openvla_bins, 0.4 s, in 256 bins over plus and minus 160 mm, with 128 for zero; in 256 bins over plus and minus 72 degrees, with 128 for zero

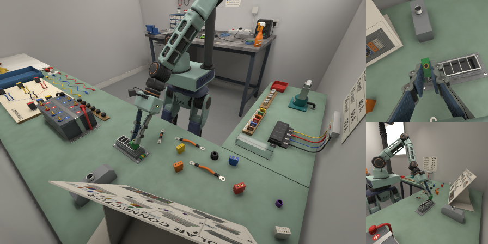R -191 65 669, -36 93 7, -80 -35 50, 15. Base. Camera 1406, -4 -78 -62

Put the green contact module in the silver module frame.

129 128 128 128 128 128 13 128 128 128
